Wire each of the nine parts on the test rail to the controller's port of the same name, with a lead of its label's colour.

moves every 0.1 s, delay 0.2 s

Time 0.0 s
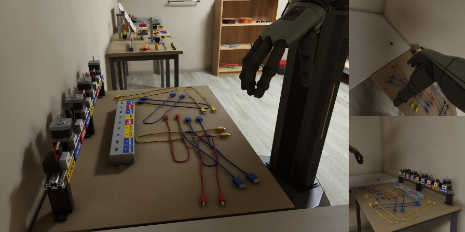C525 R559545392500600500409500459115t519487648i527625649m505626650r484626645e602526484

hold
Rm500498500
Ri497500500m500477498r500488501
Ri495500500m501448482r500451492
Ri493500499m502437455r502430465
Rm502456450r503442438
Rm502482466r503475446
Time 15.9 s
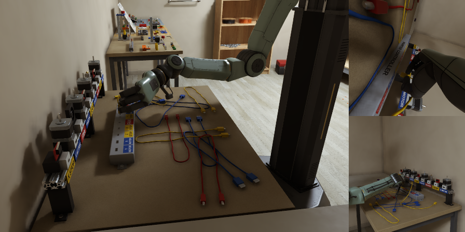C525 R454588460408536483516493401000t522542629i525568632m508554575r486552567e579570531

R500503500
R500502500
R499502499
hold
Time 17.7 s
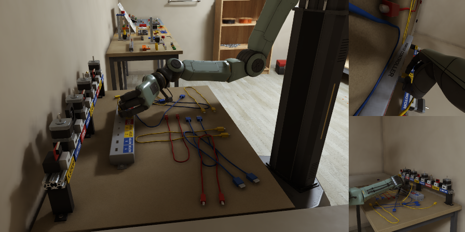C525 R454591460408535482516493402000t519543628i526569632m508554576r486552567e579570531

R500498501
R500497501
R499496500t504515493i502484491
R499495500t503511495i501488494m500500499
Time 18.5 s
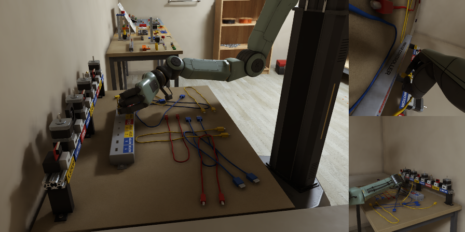C525 R453588460408535482516494402000t521542629i525568632m508554575r486552567e579570531

hold
R500499500
hold
hold
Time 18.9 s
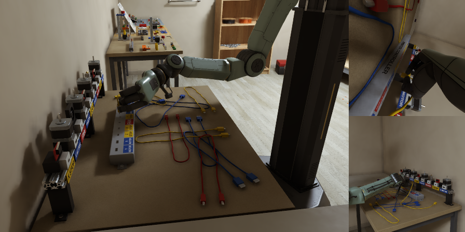C525 R453587460408535482516494402000t521542629i524568632m508554575r486552567e579570531

hold
R501504499499500500500
R501508499499499500500
R501508500499499500500
R500505500
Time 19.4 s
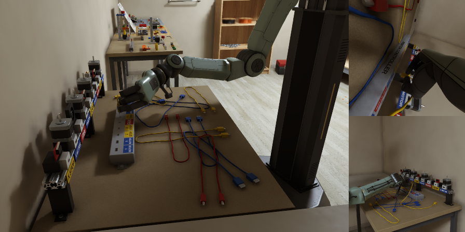C525 R454587460408535482516493402000t521542629i524568632m508554575r486552567e579570531

R500504500
R500503500
hold
R499502499
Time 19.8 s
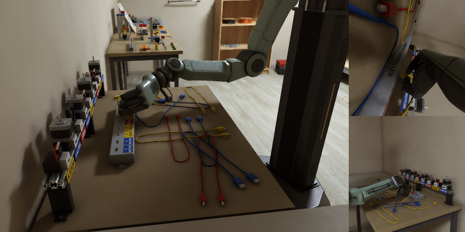C525 R454590460408535481517492402000t521542629i524568632m508554575r486552567e579570532

hold
R499502499
Rt503511495i502489494m500500501
R500503500t503512494i502488493
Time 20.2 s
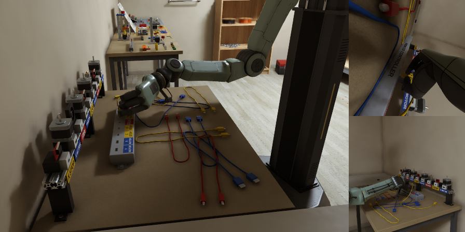C525 R454590460408535481517492402000t521542629i524568632m508554575r486552567e579570532

R500504500t503514494i503486492
R500505500t503515493i503485491
Rt504517492i503483490
Ri500482489
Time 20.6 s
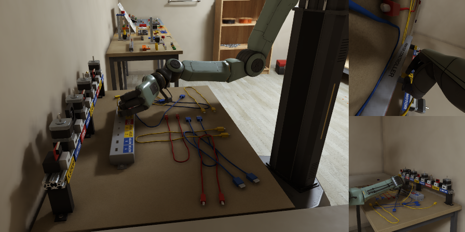C525 R453591460408535481517492402000t520542629i525568632m508554576r486552567e579570531

Rt505517491
R499503500
hold
hold
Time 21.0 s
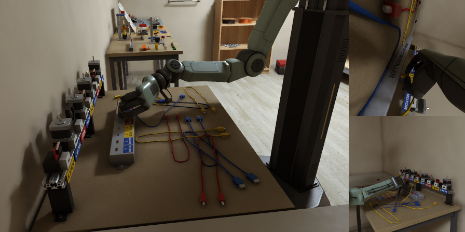C525 R454591460408535481517492402000t520543629i527568632m508554576r486552567e579570531

hold
hold
R500504501t506522488i502478485
R500505501t507523487i503477484
R500506501i503476483
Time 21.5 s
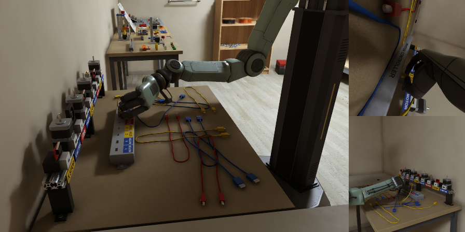C525 R454591460408535481517492402000t520543629i527568632m508554576r486552567e579570531

R499506502t507523486
R499506502
R500507502
hold
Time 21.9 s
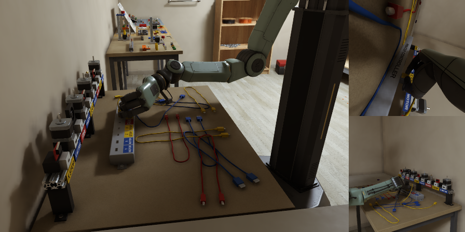C525 R454592460408535481517492402000t520543629i525569632m508554576r486552567e579570532

hold
R499506502
hold
R499507503
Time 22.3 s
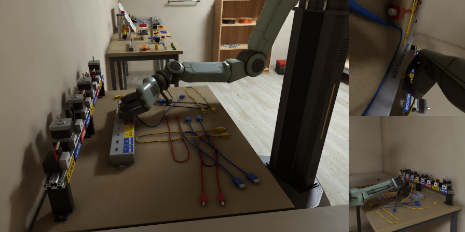C525 R454592460408535481517492402000t520543629i525569632m508554576r486552567e579570532

R499506503t505518490i503481488
R500503502t502506497i501493496
R500500500t499500500i499500500
R500499500t499499500i499501500
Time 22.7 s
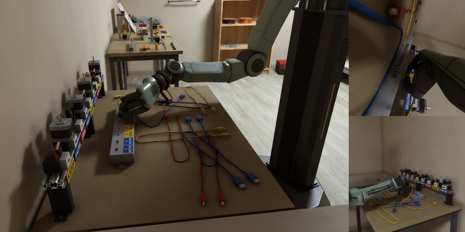C525 R454592460408534481517492402000t521543629i525569632m508554576r486552567e579570532

R500498500t500499500i500501500
R502496500t500499500
R505495501t500497500i500502500
R511493502t501494500i500507499m500499504r500499504
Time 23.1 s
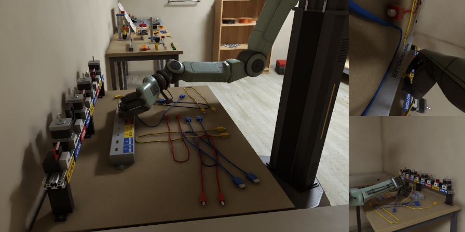C525 R454592460408535481517492402002t520541629i524571633m508554576r486552567e579570532

R516489503t501496500i499505499m500500507r500498506
R520484504t501499500i499502499m500500507r500499507
R520481504t501501500m500500507r500499507
R516485503i500499499m500499506r500499506
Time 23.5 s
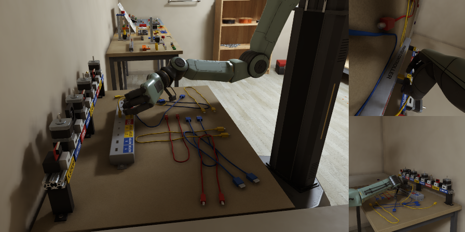C525 R458589461408535481517492402009t521536629i524576632m508553580r487550571e584572533

R509491502m500500503r500499504
R504496501t501501500m500500502r500499502
R502499500m500500502
Rr500500501
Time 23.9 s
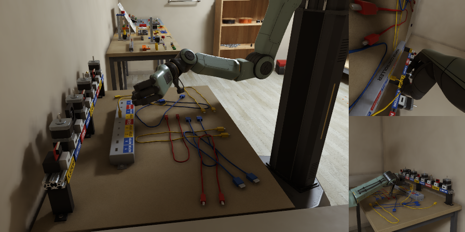C525 R465582463408535481517492402008t522537629i524575631m508553588r487549578e589574535

hold
hold
R500500502498503498500t500496500i500503500
R500500504496506495500
